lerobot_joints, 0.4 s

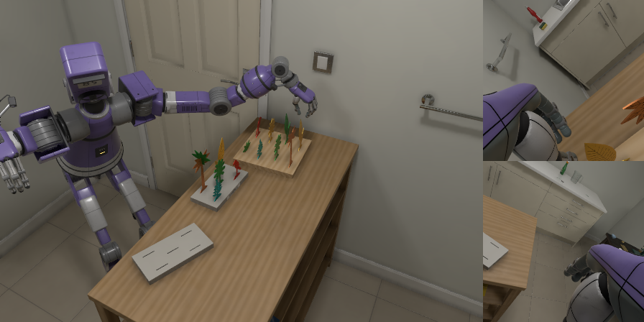R joints 159 78 -70 115 -81 108 -141, 377 -327 357, 0 0 -100, 100 0 0, 96, tips 15 -12 123, 21 106 124, 4 106 125, -13 107 122. L joints 98 61 3 52 25 -90 -22, 475 712 203, -9 18 -98, -90 -44 0, 21, tips 15 -29 125, 21 -64 125, 4 -64 125, -12 -65 122. Torso joints 361. Base. Camera 1410 -376 1042, -62 50 -61, 63 78 0
{"right_j1.pos": 158.8, "right_j2.pos": 77.6, "right_j3.pos": -70.3, "right_j4.pos": 115.3, "right_j5.pos": -80.9, "right_j6.pos": 108.1, "right_j7.pos": -140.8, "right_grip.pos": 100, "right_thumb_x.pos": 14.9, "right_thumb_y.pos": -12.0, "right_thumb_z.pos": 123.1, "right_index_x.pos": 21.1, "right_index_y.pos": 105.6, "right_index_z.pos": 124.2, "right_middle_x.pos": 3.9, "right_middle_y.pos": 106.3, "right_middle_z.pos": 125.3, "right_ring_x.pos": -12.5, "right_ring_y.pos": 106.7, "right_ring_z.pos": 121.6, "left_j1.pos": 97.6, "left_j2.pos": 60.8, "left_j3.pos": 3.0, "left_j4.pos": 52.5, "left_j5.pos": 25.0, "left_j6.pos": -90.1, "left_j7.pos": -21.6, "left_grip.pos": 21, "left_thumb_x.pos": 15.1, "left_thumb_y.pos": -28.7, "left_thumb_z.pos": 124.6, "left_index_x.pos": 20.9, "left_index_y.pos": -64.4, "left_index_z.pos": 125.3, "left_middle_x.pos": 4.1, "left_middle_y.pos": -64.0, "left_middle_z.pos": 125.5, "left_ring_x.pos": -12.4, "left_ring_y.pos": -64.7, "left_ring_z.pos": 121.7, "t1.pos": 361.1, "forward.pos": 0.0, "left.pos": 0.0, "turn_left.pos": 0.0}

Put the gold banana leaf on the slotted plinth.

{"right_j1.pos": 158.8, "right_j2.pos": 77.6, "right_j3.pos": -70.3, "right_j4.pos": 115.3, "right_j5.pos": -80.9, "right_j6.pos": 108.1, "right_j7.pos": -140.8, "right_grip.pos": 100, "right_thumb_x.pos": 14.9, "right_thumb_y.pos": -12.0, "right_thumb_z.pos": 123.1, "right_index_x.pos": 21.1, "right_index_y.pos": 105.6, "right_index_z.pos": 124.3, "right_middle_x.pos": 3.9, "right_middle_y.pos": 106.3, "right_middle_z.pos": 125.3, "right_ring_x.pos": -12.6, "right_ring_y.pos": 106.7, "right_ring_z.pos": 121.6, "left_j1.pos": 80.2, "left_j2.pos": 60.3, "left_j3.pos": 12.0, "left_j4.pos": 57.9, "left_j5.pos": 29.0, "left_j6.pos": -85.1, "left_j7.pos": -18.8, "left_grip.pos": 15, "left_thumb_x.pos": 15.2, "left_thumb_y.pos": -33.7, "left_thumb_z.pos": 123.6, "left_index_x.pos": 20.9, "left_index_y.pos": -62.9, "left_index_z.pos": 125.3, "left_middle_x.pos": 4.1, "left_middle_y.pos": -62.5, "left_middle_z.pos": 125.5, "left_ring_x.pos": -12.4, "left_ring_y.pos": -61.7, "left_ring_z.pos": 121.7, "t1.pos": 361.0, "forward.pos": 0.0, "left.pos": 0.0, "turn_left.pos": 0.0}
